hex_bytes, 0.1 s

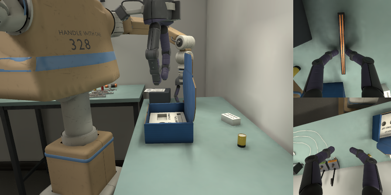R 26 57 413, 0 100 0, 33 0 95, 40, tips 0 -28 146, 0 28 146. L 181 297 1027, -1 100 0, 99 1 -14, 17, tips 0 16 146, 0 -17 147. Base. Camera 320, -1 24 97, 100 5 0

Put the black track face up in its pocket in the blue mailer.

800800800800800800AEA800800800800800800800800800800800800FFF8007EE80180081A801800800800
